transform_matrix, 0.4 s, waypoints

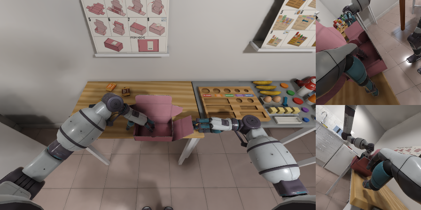R 473 -230 61, 17 70 -70, 2 71 71, 45, tips 21 25 153, 30 91 155, 6 91 155. L 492 109 26, 0 4 -100, 2 100 4, 119, tips 21 14 152, 30 -129 154, 6 -130 154. Base. Head 0 52. Camera 131 0 719, 62 0 -79, 0 -100 0
right matrix: -0.986 0.018 0.167 0.473 0.131 0.706 0.696 -0.230 -0.105 0.708 -0.699 0.061; gripper: 0.045; thumb: 0.021 0.025 0.153; index: 0.030 0.091 0.155; middle: 0.006 0.091 0.155
left matrix: -1.000 0.018 0.002 0.492 0.018 0.999 0.043 0.109 -0.001 0.043 -0.999 0.026; gripper: 0.119; thumb: 0.021 0.014 0.152; index: 0.030 -0.129 0.154; middle: 0.006 -0.130 0.154
base: 0.000 0.000 0.000
head: 0.000 0.907

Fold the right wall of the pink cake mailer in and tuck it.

right matrix: -0.986 0.020 0.168 0.475 0.132 0.710 0.691 -0.169 -0.106 0.704 -0.703 0.088; thumb: 0.021 0.026 0.153; index: 0.030 0.090 0.154
left matrix: -1.000 0.020 -0.010 0.491 0.019 0.996 0.086 0.111 0.012 0.086 -0.996 0.017; thumb: 0.021 0.014 0.151; middle: 0.006 -0.129 0.156
head: -0.002 0.908
